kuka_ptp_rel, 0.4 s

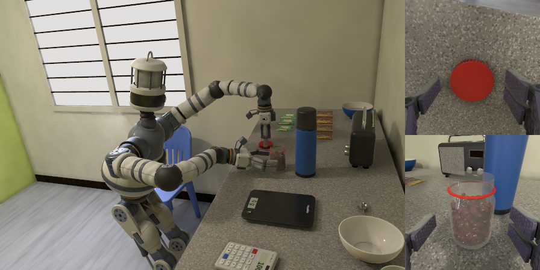R joints 117 28 80 110 12 57 93, 582 17 48, 90 39 -21, 40 -92 0, 100. L joints 145 28 54 64 -55 -89 36, 520 239 31, 0 0 -100, -18 98 0, 90. Torso joints 391. Camera 786 -1147 655, -36 85 -38, 93 35 -10

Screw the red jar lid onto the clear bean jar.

R: PTP_REL {A1 -1.24, A2 -3.73, A3 -0.16, A4 -8.15, A5 -0.35, A6 -4.33, A7 -0.38}
L: PTP_REL {A1 -0.58, A2 0.26, A3 -0.53, A4 0.86, A5 -0.16, A6 1.31, A7 0.25}
